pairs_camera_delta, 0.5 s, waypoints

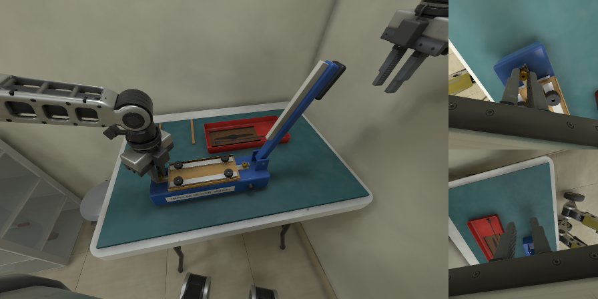R 358 -146 372, 0 68 73, 19 72 -67, 24. L -183 70 467, -7 69 72, 46 -62 64, 14. Base. Head 9 47. Camera 495, 0 -68 -73

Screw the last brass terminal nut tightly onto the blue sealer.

R: position x=+0 y=+0 z=+0 rotation rx=+0.2 ry=+0.1 rz=-0.1 | L: position x=+0 y=+0 z=+1 rotation rx=-5.4 ry=+43.6 rz=+46.1 grip=-14 | base forward=+0 left=+0 turn_left=+0.0 | head pan=-0.1 tilt=-0.1
